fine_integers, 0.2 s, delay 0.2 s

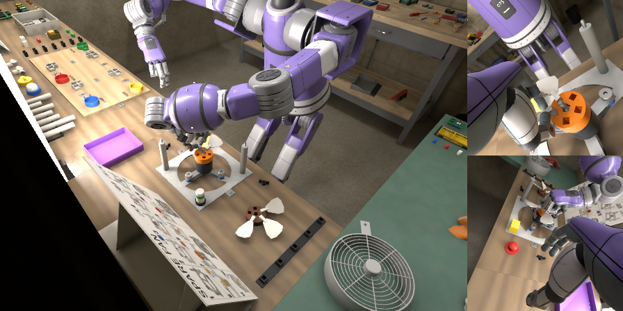R 362 -259 194, 0 0 -100, 28 96 0, 70, tips 15 4 125, 24 89 125, 6 89 125, -10 40 66. L 419 11 90, -8 -4 -100, 99 7 -8, 0, tips 18 -35 106, 19 -54 108, 6 -44 67, -10 -41 59. Base. Camera 841 566 727, -52 -49 -70, -72 70 4
36171,-25938,19413,4479,31076,-9,6951,1526,416,12458,2412,8860,12530,630,8875,12533,-1022,4013,6579,41851,1106,8998,-21235,-22733,1293,0,1771,-3461,10620,1914,-5396,10795,625,-4443,6658,-995,-4144,5870,0,0,0

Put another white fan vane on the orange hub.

36178,-25927,19402,4477,31079,-13,6985,1532,423,12460,2410,8874,12530,625,8957,12536,-1021,3998,6516,41818,1217,8701,-21383,-22587,1264,0,1810,-3731,10480,1963,-5130,10597,625,-4443,6649,-993,-4146,5862,-16,-6,0
